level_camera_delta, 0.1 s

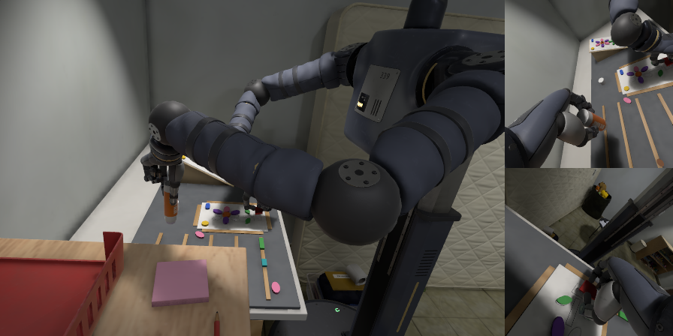R 66 497 795, 0 100 0, 100 0 5, 10, tips 17 28 106, 18 63 108, 7 43 69, -10 41 61, -22 40 56. L -151 333 573, 0 100 0, 43 0 -90, 22, tips 16 -30 124, 23 -67 126, 7 -67 125, -10 -43 56, -22 -42 51. Base. Camera 531, 4 40 92, 100 -9 0

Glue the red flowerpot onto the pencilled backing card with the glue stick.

R499504501501498501498t500501499i500497499m500500500r500500500l500500500 L500500500500500500485t502474490i498514496m500513494r500500500l500500500 B500500500
